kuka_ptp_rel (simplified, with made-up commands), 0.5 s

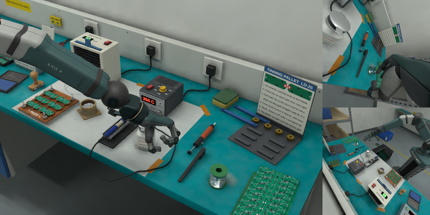R joints 21 50 77 9 -39, 737 -270 122, 8 -44 -89, 99 17 1, 13, tips 17 27 106, 18 66 107, 7 43 75. Torso joints 574. Base. Camera 423 -1072 917, 28 75 -60, 94 -35 0

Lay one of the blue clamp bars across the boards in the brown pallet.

PTP_REL {A1 0.07, A2 -0.12, A3 0.17, A4 -0.08, A5 -0.04}
SET_base({forward 88.1, left 2.5, turn_left 3.21})
